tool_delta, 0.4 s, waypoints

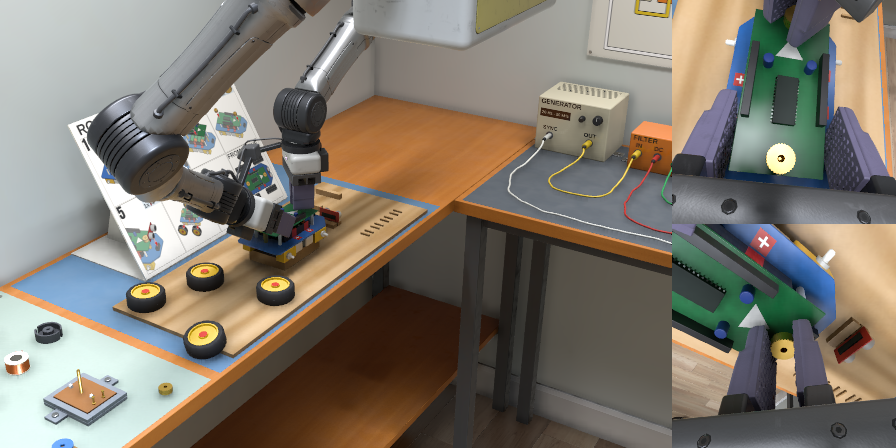R -68 725 1578, 0 100 1, -24 -1 97, 16. L -121 731 1503, 47 58 67, 82 0 -57, 63. Base. Camera 1672, 0 44 90, 100 1 0

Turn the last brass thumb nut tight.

R500500500501500587484 L500500500500500500485 B500500500
